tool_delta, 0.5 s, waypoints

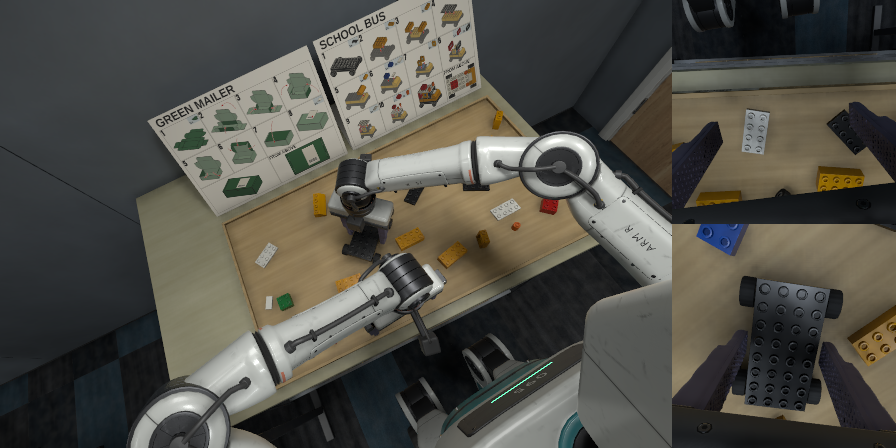R -57 772 311, 0 100 0, 93 0 -36, 73. L 13 718 113, 0 100 0, -87 0 -50, 128. Base. Camera 811, -16 90 40, 98 17 0

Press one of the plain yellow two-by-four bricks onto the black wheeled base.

R545530471500500485505 L464518506500500508460 B500500500
